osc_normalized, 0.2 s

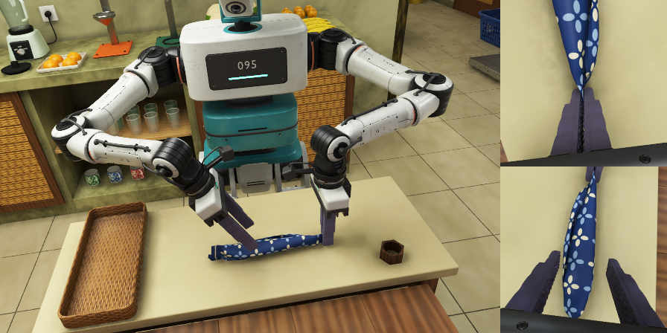R 469 -39 66, -3 50 -87, 100 6 0, 61. L 457 141 14, 0 0 -100, -100 -7 0, 3. Base. Camera 1141 -35 694, -83 2 -55, 7 99 -8

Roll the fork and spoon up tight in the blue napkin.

[-0.002, 0.060, -0.092, 0.000, 0.000, 0.000, -0.21, 0.000, 0.000, 0.000, 0.000, 0.000, 0.000, 1.00, 0.000, 0.000, 0.000]
